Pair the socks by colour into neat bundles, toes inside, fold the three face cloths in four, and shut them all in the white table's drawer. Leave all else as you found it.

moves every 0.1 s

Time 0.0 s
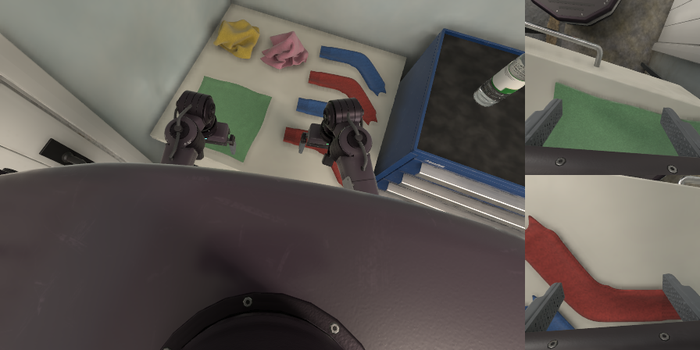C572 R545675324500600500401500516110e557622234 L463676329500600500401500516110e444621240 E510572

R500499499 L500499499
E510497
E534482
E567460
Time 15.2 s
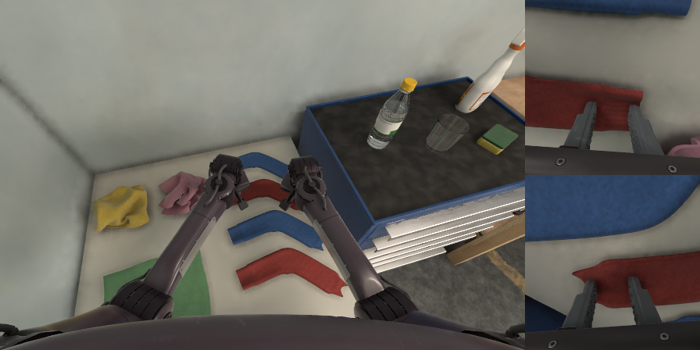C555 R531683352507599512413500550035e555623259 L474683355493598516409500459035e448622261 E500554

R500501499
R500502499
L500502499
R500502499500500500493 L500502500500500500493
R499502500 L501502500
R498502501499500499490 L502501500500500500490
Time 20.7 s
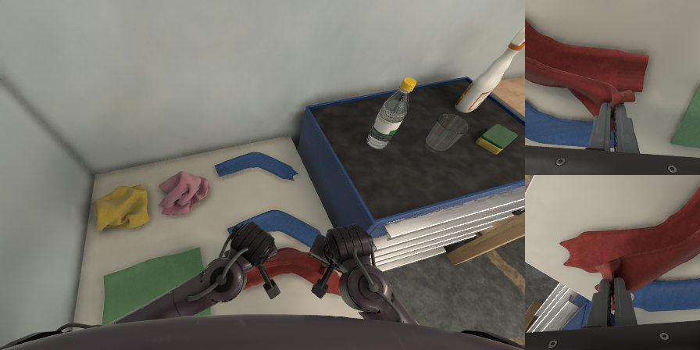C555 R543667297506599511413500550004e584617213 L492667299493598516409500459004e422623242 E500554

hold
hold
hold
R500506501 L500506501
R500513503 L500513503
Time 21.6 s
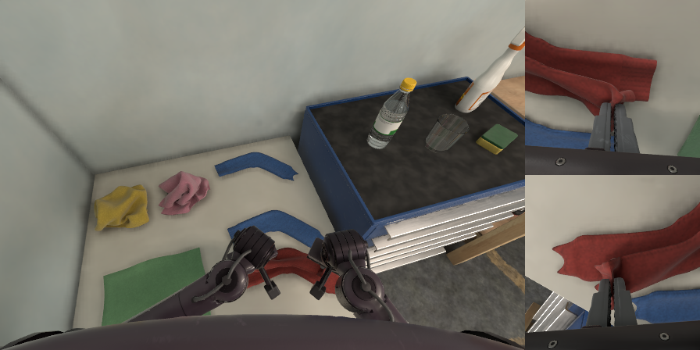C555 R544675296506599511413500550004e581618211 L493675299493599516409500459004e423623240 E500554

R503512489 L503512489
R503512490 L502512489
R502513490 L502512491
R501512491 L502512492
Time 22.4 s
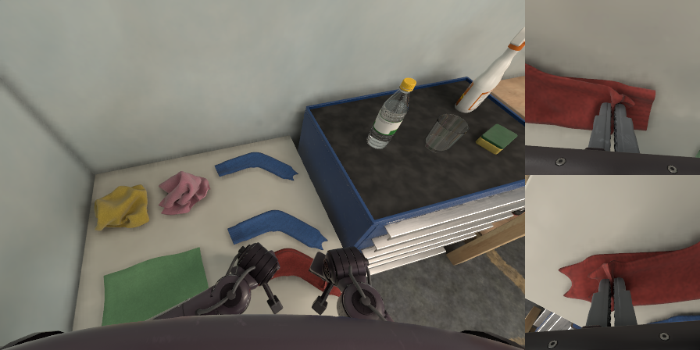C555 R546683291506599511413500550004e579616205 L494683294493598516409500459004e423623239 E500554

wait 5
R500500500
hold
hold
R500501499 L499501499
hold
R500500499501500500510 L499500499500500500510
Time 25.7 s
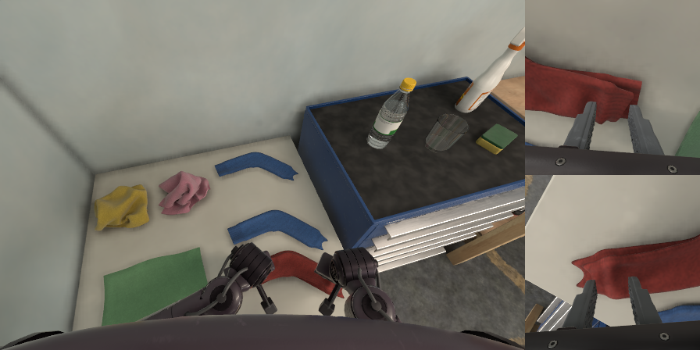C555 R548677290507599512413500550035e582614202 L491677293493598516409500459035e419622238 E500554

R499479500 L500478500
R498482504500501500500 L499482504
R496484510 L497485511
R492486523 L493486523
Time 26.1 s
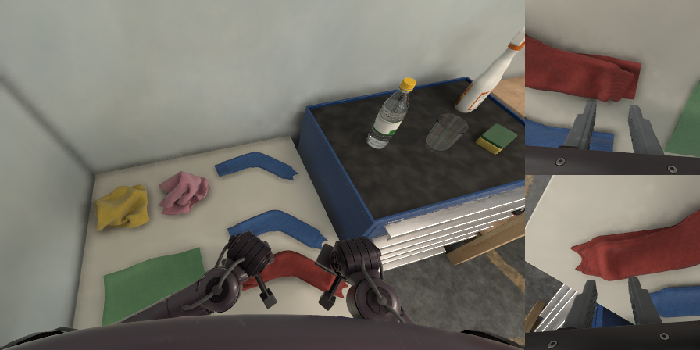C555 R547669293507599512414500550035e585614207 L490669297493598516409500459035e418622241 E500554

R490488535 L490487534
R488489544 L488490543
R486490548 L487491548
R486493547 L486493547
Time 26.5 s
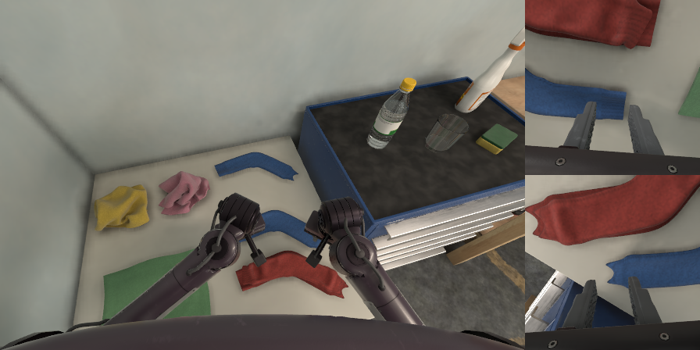C555 R542665313507599512414500550035e578623224 L485665316493599516409500458035e427624242 E500554

R487495544 L487495544
R488497540 L488497541
R489498538 L489499539502500501500
R489499538 L489500539
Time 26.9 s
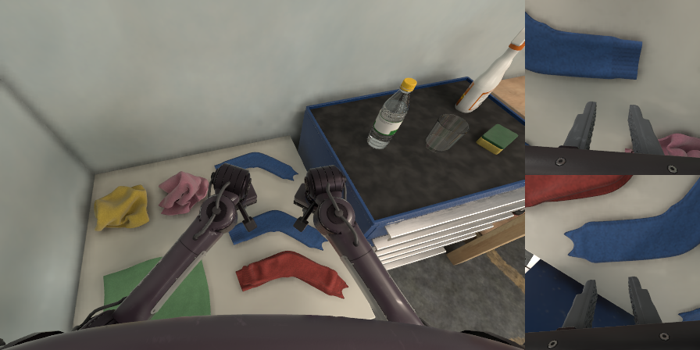C555 R537664331507599512414501550035e569625242 L479664335492598516409499459035e436625249 E500554

R489500539501500500500 L489500539502500501500
R489501539 L490500538503500501500
R489501538 L489500538
R489501538 L489501538502500500500
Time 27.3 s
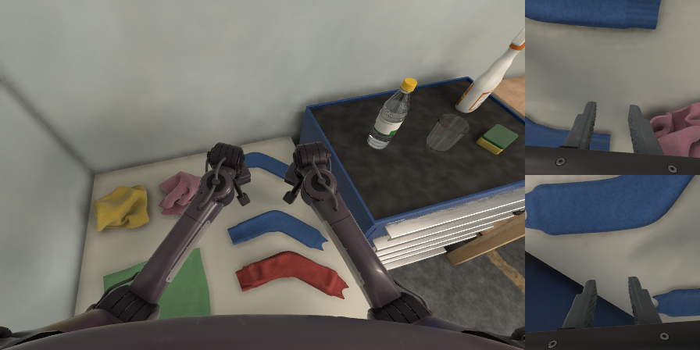C555 R532665349508599512414501550035e561624257 L475665352491598519409500459035e442623259 E500554

R490502538 L489502538502500501500
R489503538 L489504539502500501500
R489504538 L490505539502500500500
R489506539 L490506538502500500500
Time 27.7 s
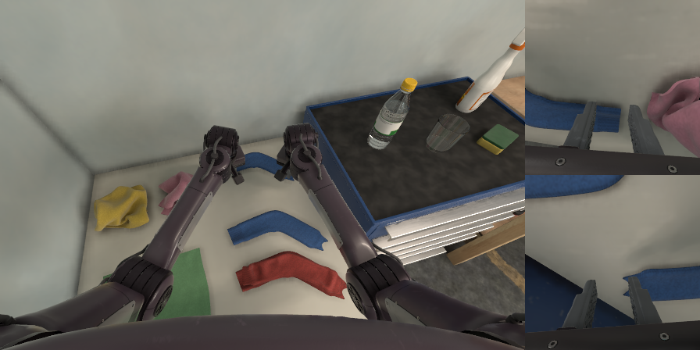C555 R527667366508599512414501550035e552617271 L470668369490597521409500459035e447618270 E500554

R490507539 L489507538503500501500
R490508537 L489508537
R490509534 L490508534502500501500
R494506522 L494505522
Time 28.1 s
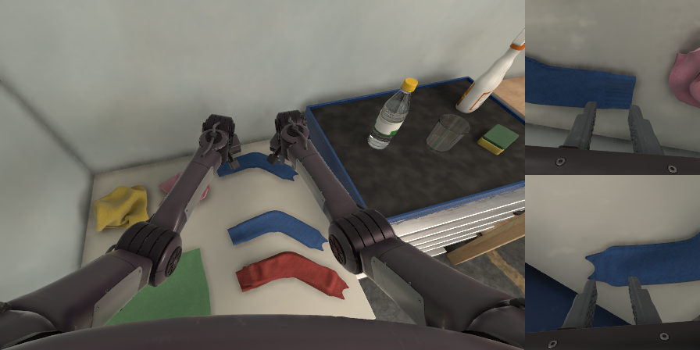C555 R522671382508599512414501550035e544604287 L465672385489597523409499459035e451609283 E500554

R498501507 L498501507
hold
hold
hold
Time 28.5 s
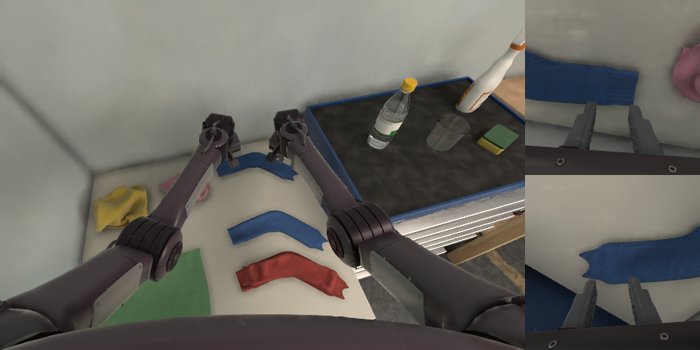C555 R522671383507599512414500550035e542602290 L465672386489597524409500459035e452607285 E500554

hold
hold
R501499498
L500499498
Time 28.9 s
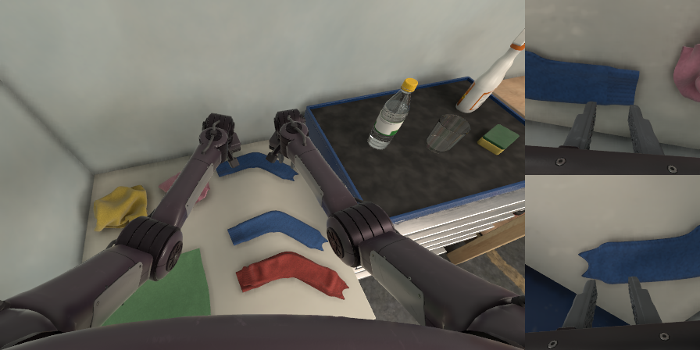C555 R522672383507599512414500550035e542601289 L465672386489597523409500459035e452607285 E500554

hold
hold
hold
R501505499 L500506499
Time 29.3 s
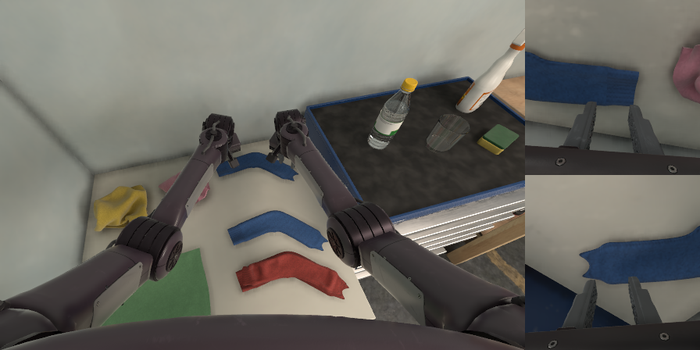C555 R522672383507599512414500550035e543602289 L465672386489597524409500459035e452607285 E500554

R501512499 L500513499
R501516498 L500515499
R500515498 L500514499
R500515497 L500515498
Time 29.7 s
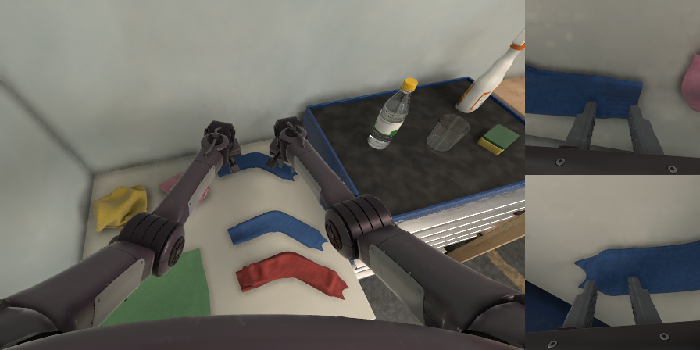C555 R522680383508599512414500550035e541599291 L465680386489597523409499459035e453606286 E500554

R500513497 L500514498
R501507497 L500508498
hold
L500500497
hold
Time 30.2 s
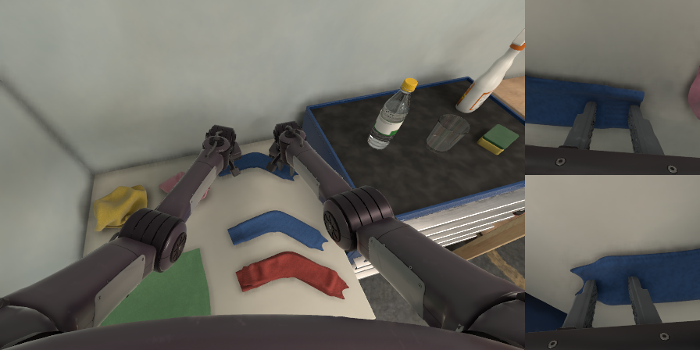C555 R522683383507599512414500550035e540596294 L465683386489597524409500459035e454604288 E500554

hold
hold
R501499497
R501500497
R501500497 L499501498
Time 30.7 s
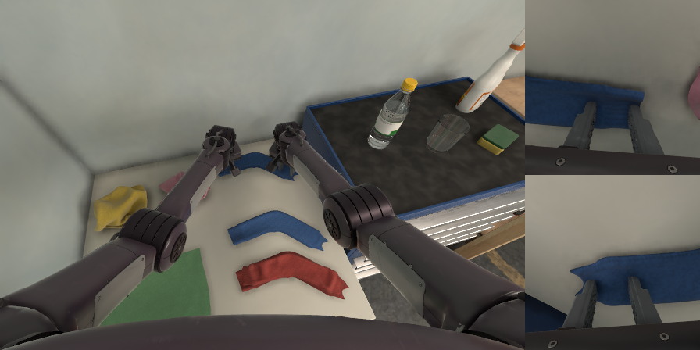C555 R522683383507599512414500550035e540595295 L465683386489597524409500459035e454604288 E500554

R501500497
hold
R501501497
L500502498
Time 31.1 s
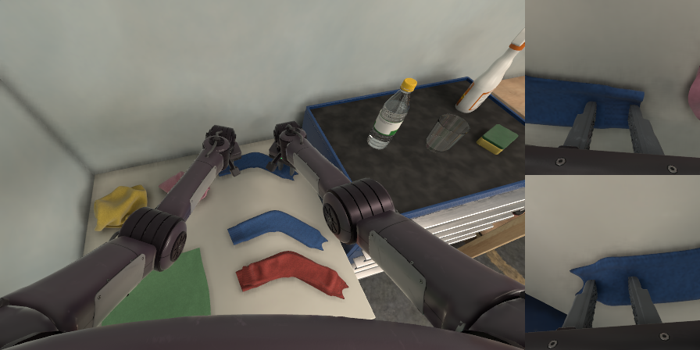C555 R522683384507599512414500550035e540593296 L465683387489596524409500459035e454604288 E500554

hold
R501501496500500500493 L500502498500500500492
R500501497 L501501498
R499501498500499500490 L502501499500500500490
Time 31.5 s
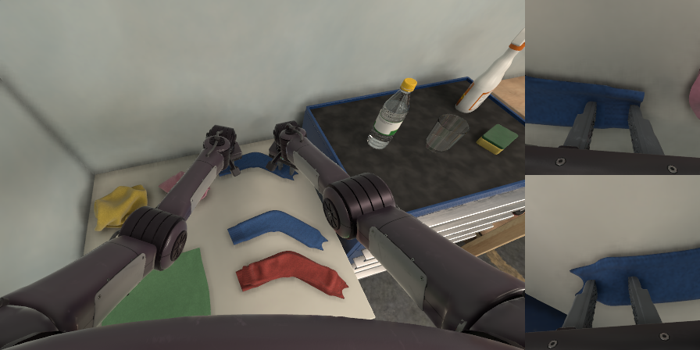C555 R522683385507599512414500550035e539591298 L466683387489596524409500459030e454604289 E500554

R498501497 L503502499
R498500496500500500500 L502502499500500500492
R499500494500500500493 L502502499
L501502498
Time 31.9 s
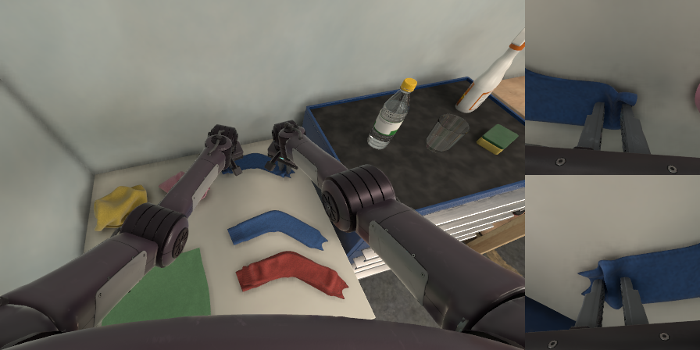C555 R521683385507599513413500550018e539587299 L467683388489596524409500459018e455603289 E500554

hold
hold
hold
L501502497499500500503
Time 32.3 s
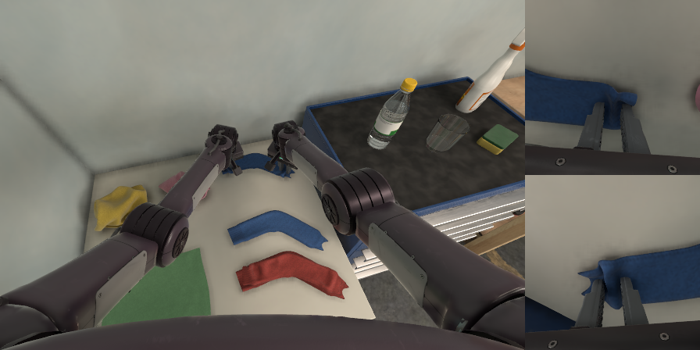C555 R521683385507599513413500550018e539589299 L467683388489596524409500459018e455602290 E500554

R501501495500500500491 L501502497499500500492
R501501495500500500491
R501500495500500500491 L500502497
hold
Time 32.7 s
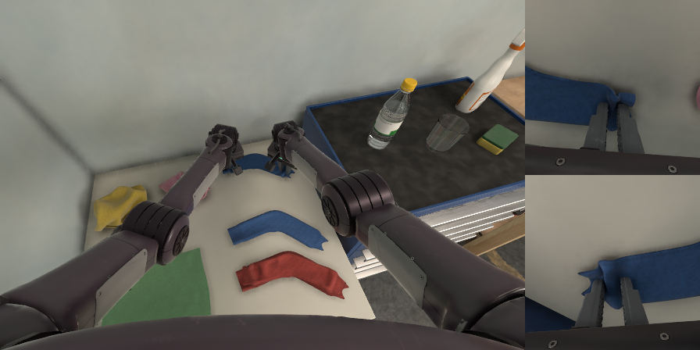C555 R521683385507599513414500550017e539589298 L467683388489597524409500458010e455602290 E500554

hold
hold
R502501495499500500503
Re503493504
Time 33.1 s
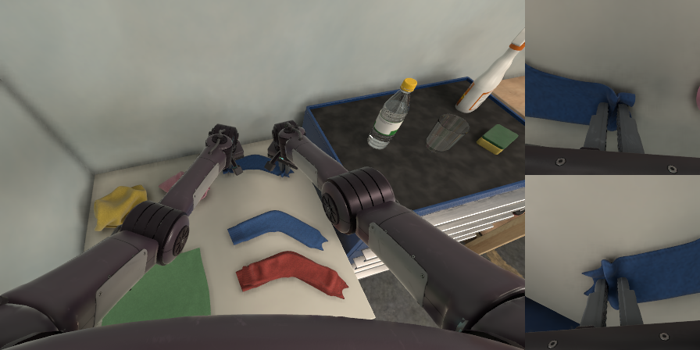C555 R521683385507599513414500550011e539588299 L467683388489597524409500459010e455602290 E500554

L499502497500500500503
hold
hold
hold
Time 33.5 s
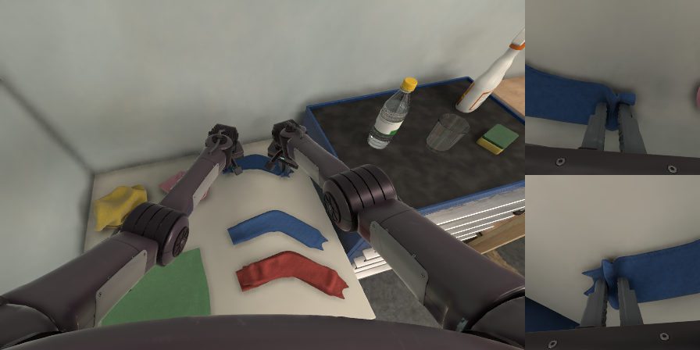C555 R521683385507599512414500550011e539588300 L467683388489596524409500459013e455602290 E500554

R501500495500500499495 L499502497500500500494
hold
hold
hold
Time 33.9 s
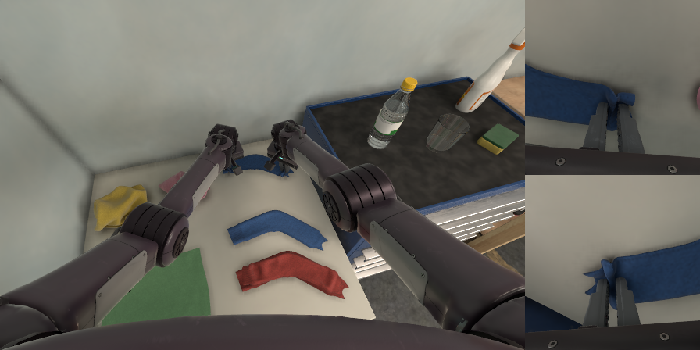C555 R521683385508599513414500550004e539587300 L467683388489596524409500459005e455602290 E500554

hold
R502501495500500500504 L499502497499500500503
R502501495500500500495 L499502497499500500495
hold
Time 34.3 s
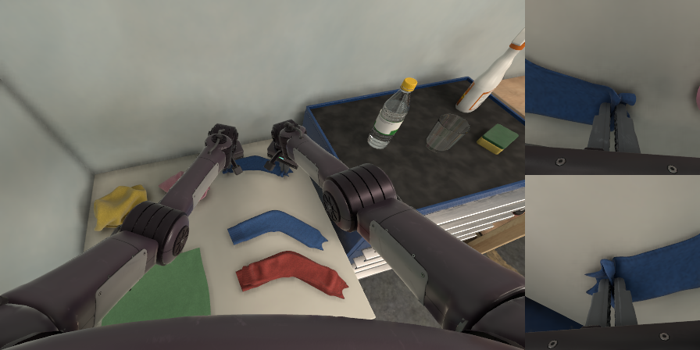C555 R521683385507599513414500550004e539587300 L467683388489597524409500458006e455602290 E500554

hold
hold
hold
hold
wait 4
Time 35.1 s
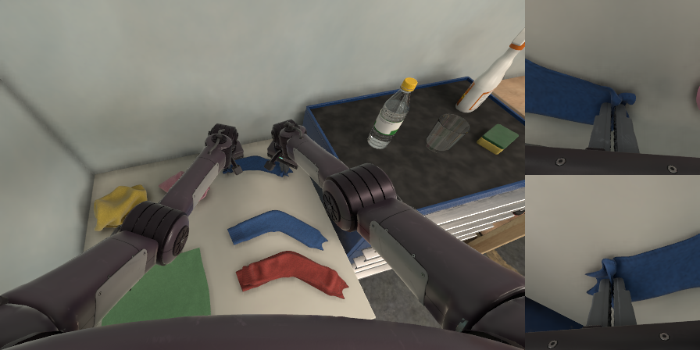C555 R521683385507599513414500550003e539587300 L467683388489597524409500458003e455602290 E500554

R501491495e511521489 L500492496
R500480494e516533483 L501482495
R500474492e512526486 L501474495
R501471491 L502471492500500500500
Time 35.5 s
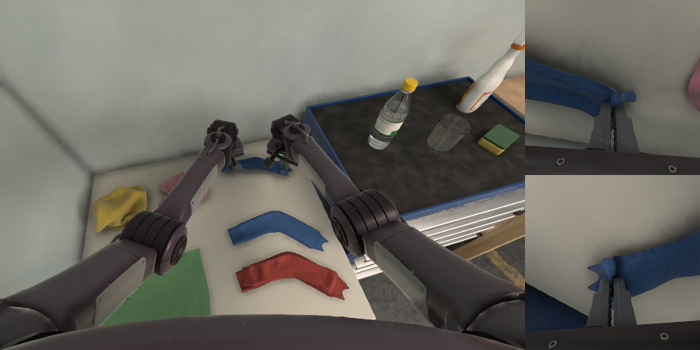C555 R521677383508599512414500550003e544599292 L467676386489597523409500459003e453606285 E500554

R502470488499500500500 L502471489
R504471482 L504472482
R507475475 L506475475
R509485469 L508485469
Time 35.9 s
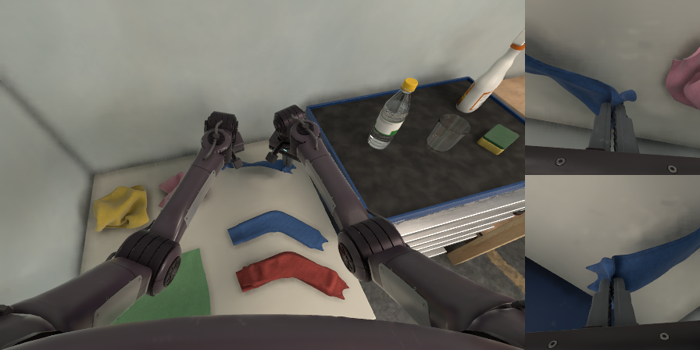C555 R522664376508599512414501550003e549609283 L469664379490597524409500459003e450612278 E500554

R510494465 L509494466
R511500462 L509500462
R511502460 L511501460
R511502459 L511502459
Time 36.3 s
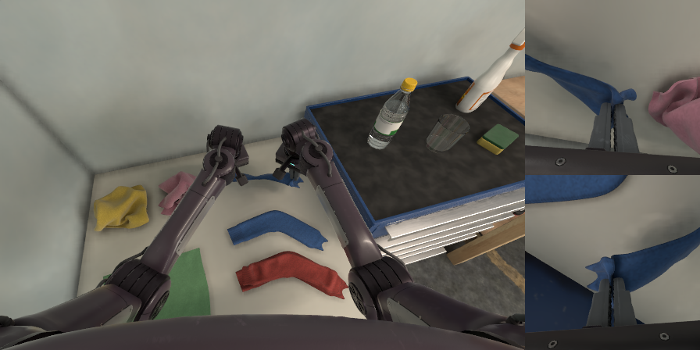C555 R527663360508599512414500550003e554619269 L474663363490597524409500459003e445619267 E500554

R510502459 L510502459
R510503462 L509503462
R510505465 L509504465
R509507467 L509507467
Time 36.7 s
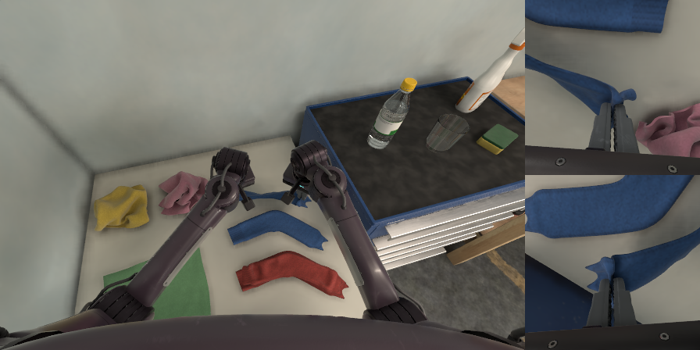C555 R531665344508599512414501550003e559625254 L478665347490597524409500459003e439623258 E500554

R508510469 L508510469
R508512470 L508512471
R507513473 L507513473
R506514477 L506514477
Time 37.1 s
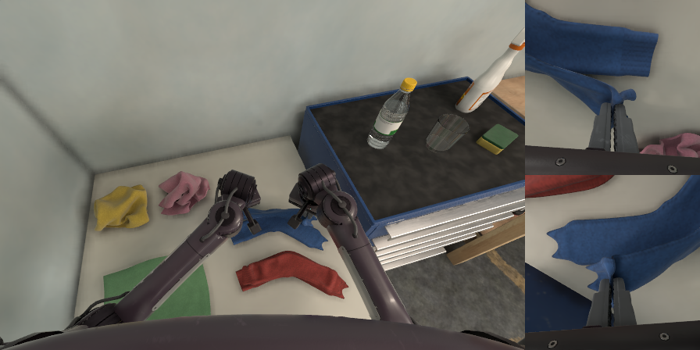C555 R535670331508599512414501550003e563626241 L482670335489597523409500459003e434624251 E500554

R505514481 L505514481
R504513485 L503513486
R503513488 L503513488
R503513490 L502513489
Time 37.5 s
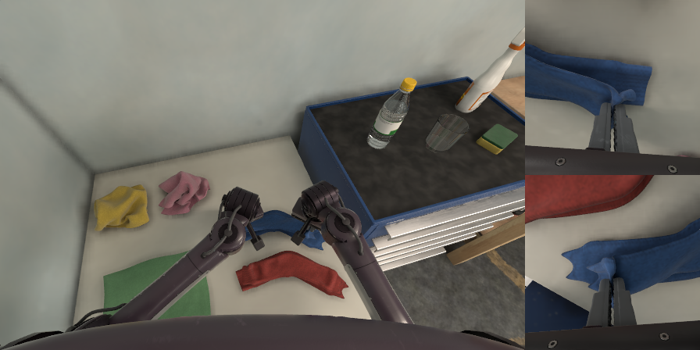C555 R537676325508599511414501550003e567626234 L484676328489597523409500459003e432625247 E500554

R502513491 L502513490
R502513491 L502513491
R502511492 L502511493
R501506495 L501506496
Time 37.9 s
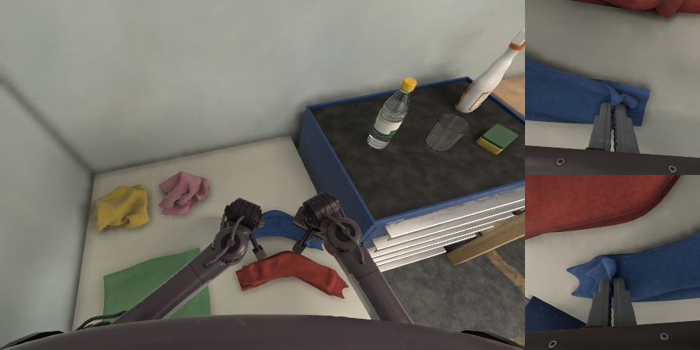C555 R538682321508599511414501550003e569626231 L485682325489597523409500459003e432625245 E500554

hold
R500500500
hold
hold
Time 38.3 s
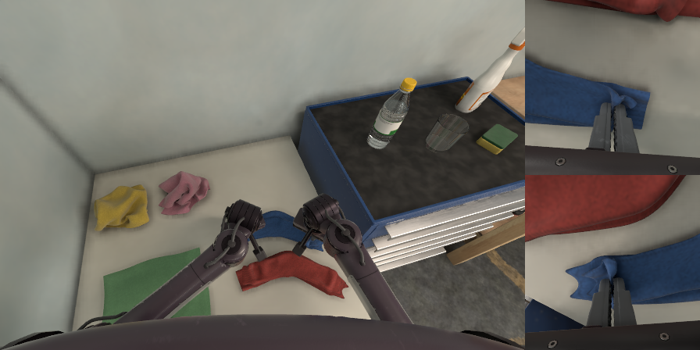C555 R538682321508599511414501550003e569625231 L485682324489597523409500459003e432625245 E500554

hold
L500500499
R500500499
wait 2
R500500499500500500510 L499500499500500500510
R501500499 L498500499500500500509
R501500498500500500514 L498500498500500500513
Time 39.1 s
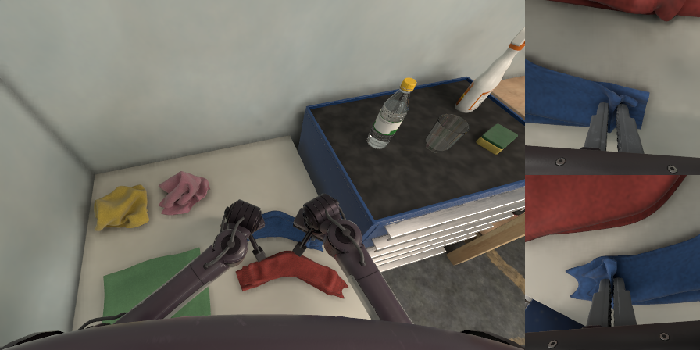C555 R538682321508599511414501550003e569625231 L484682324489597523409500459013e432625244 E500554

R502500498 L498500498
R502500498501500500518 L498500498500500500509
R502500498 L497500498
R502500498500500500504 L497500498500500500504
